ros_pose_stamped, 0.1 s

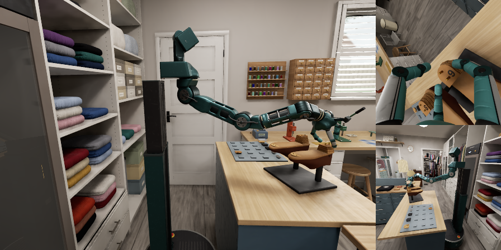R 775 -199 1152, 52 17 -84, -83 -13 -54, 59, tips 0 -27 152, 36 21 153, -39 23 153. Base. Camera 114 -1125 1433, -4 98 -21, 100 3 -2
pose: {position: {x: 0.7751, y: -0.1989, z: 1.1523}, orientation: {x: -0.738, y: 0.612, z: -0.152, w: 0.243}}
gripper: {position: 0.0591}
thumb: {thumb_x: 0.0000, thumb_y: -0.0271, thumb_z: 0.1522}
index: {index_x: 0.0357, index_y: 0.0206, index_z: 0.1526}
middle: {middle_x: -0.0392, middle_y: 0.0226, middle_z: 0.1530}
base: {forward: 0.0000, left: 0.0000, turn_left: 0.000}

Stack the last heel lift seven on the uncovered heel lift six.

pose: {position: {x: 0.7454, y: -0.2110, z: 1.1785}, orientation: {x: -0.750, y: 0.600, z: -0.170, w: 0.221}}
gripper: {position: 0.0593}
index: {index_x: 0.0363, index_y: 0.0211, index_z: 0.1522}
middle: {middle_x: -0.0395, middle_y: 0.0227, middle_z: 0.1532}
